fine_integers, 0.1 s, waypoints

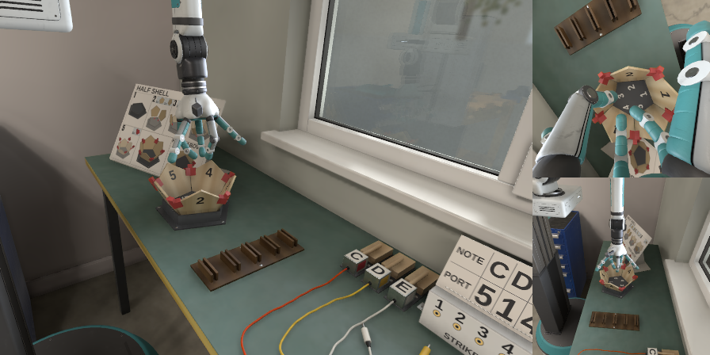R 417 -114 198, 4 -18 -98, -19 97 -18, 28, tips 0 -22 147, 112 -37 129, 13 18 146, -13 18 146, -111 -36 131. Base. Camera 50 -834 486, 58 71 -40, 79 -61 7
41658,-11428,19798,-2980,30960,-2836,2826,0,-2247,14654,11230,-3654,12937,1285,1771,14639,-1280,1793,14627,-11124,-3616,13071,0,0,0

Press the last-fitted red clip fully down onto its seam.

42049,-11798,19840,-2675,30940,-2495,2825,0,-2233,14648,11257,-3655,12913,1214,1715,14640,-1203,1737,14651,-11290,-3678,12894,16,-9,-5
